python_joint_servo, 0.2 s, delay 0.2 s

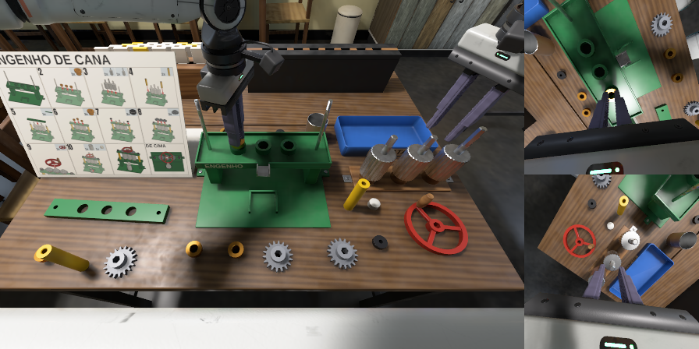R joints 123 57 -122 91 -73 86 -92, 479 -368 191, 0 0 -100, 86 50 0, 32. L joints 107 16 -110 81 109 -77 131, 502 58 142, 0 -1 -100, -94 34 -1, 14. Torso joints 331. Base. Head 0 55. Camera 139 0 510, 58 0 -82, 0 -100 0
right.servo_j([2.139, 1.000, -2.137, 1.588, -1.271, 1.499, -1.609])
right.gripper.move(0.032)
left.servo_j([1.863, 0.274, -1.924, 1.419, 1.899, -1.350, 2.282])
left.gripper.move(0.014)
torso.move(0.331)
base.move(0.000, 0.000, 0.000)
head.move(0.000, 0.960)

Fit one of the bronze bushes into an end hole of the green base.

right.servo_j([2.133, 0.990, -2.136, 1.571, -1.266, 1.500, -1.616])
left.servo_j([1.820, 0.267, -1.943, 1.407, 1.876, -1.320, 2.278])
torso.move(0.330)
